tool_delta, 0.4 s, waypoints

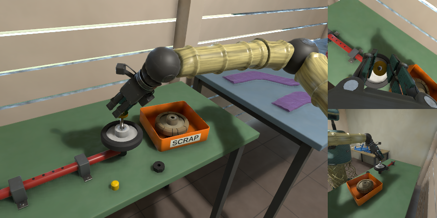R -100 422 648, -52 79 34, 55 0 84, 35. Camera 628, 5 54 84, 100 -9 0

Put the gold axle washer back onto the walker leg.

R496499504500500500466
